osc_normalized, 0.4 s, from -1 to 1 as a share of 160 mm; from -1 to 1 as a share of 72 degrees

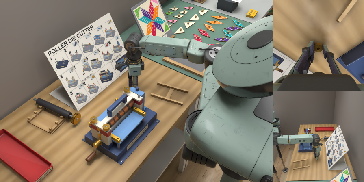R 701 -280 30, 0 0 -100, -71 70 0, 26. Base. Camera 59 607 1022, 42 -60 -68, -81 -58 1

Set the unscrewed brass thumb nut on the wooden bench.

[0.002, 0.001, -0.042, 0.000, 0.000, 0.000, 0.64, 0.000, 0.000, 0.000]
